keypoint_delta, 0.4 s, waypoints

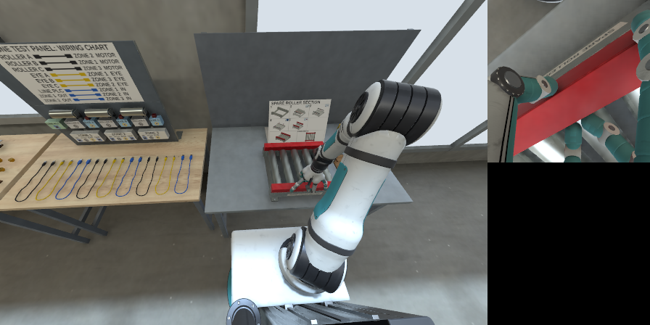R 345 780 437, 0 100 -1, -5 1 100, 37, tips 0 -31 146, 91 -31 144, 9 22 143, -10 22 143, -90 -32 144. Base. Camera 886, 0 80 60, 100 0 0

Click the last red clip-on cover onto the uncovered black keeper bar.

R500440502503500460498499541t500482500i520496486m518517503r483516503l479496487 B500500500
